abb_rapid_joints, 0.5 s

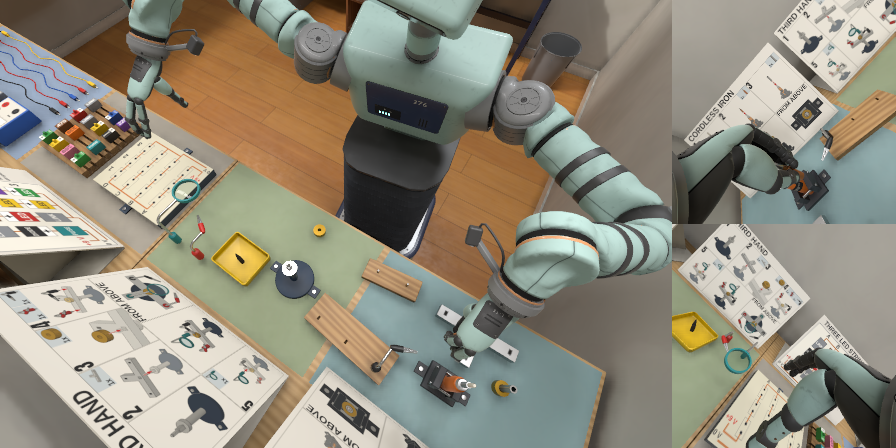R joints 92 126 -52 121 -104 85 -166, 443 -420 238, 0 0 -100, 98 -21 0, 81, tips 13 -10 103, 18 89 104, 3 90 105. L joints 85 73 -36 106 107 -105 74, 592 236 185, -1 0 -100, -99 16 1, 2, tips 13 -32 105, 20 -45 105, 5 -48 105. Torso joints 118. Base. Camera 719 95 694, -40 -20 -90, -42 91 -2
T_ROB_R: MoveAbsJ [92.3,126.3,-52.1,121.2,-104.5,85.0,-165.8], vmax, fine, tool0;
T_ROB_R: g_MoveTo 80.6;
T_ROB_R: Set_thumb [12.6,-10.3,103.3];
T_ROB_R: Set_index [17.8,89.0,104.3];
T_ROB_R: Set_middle [3.4,89.6,105.3];
T_ROB_L: MoveAbsJ [85.2,72.6,-36.2,106.1,106.8,-105.5,74.5], vmax, fine, tool0;
T_ROB_L: g_MoveTo 1.8;
T_ROB_L: Set_thumb [13.1,-32.1,104.5];
T_ROB_L: Set_index [20.3,-44.8,105.1];
T_ROB_L: Set_middle [5.1,-48.3,105.4];
Set_torso [117.9];
Set_base [0.0,0.0,0.0];

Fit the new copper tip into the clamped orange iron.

T_ROB_R: MoveAbsJ [92.3,126.4,-52.1,121.2,-104.4,85.0,-165.9], vmax, fine, tool0;
T_ROB_L: MoveAbsJ [92.3,69.0,-40.1,89.8,102.4,-109.9,77.1], vmax, fine, tool0;
T_ROB_L: g_MoveTo 0.0;
T_ROB_L: Set_thumb [13.1,-37.8,103.3];
T_ROB_L: Set_index [19.3,-42.7,104.9];
T_ROB_L: Set_middle [5.1,-44.2,104.2];
Set_base [-0.1,0.0,0.0];
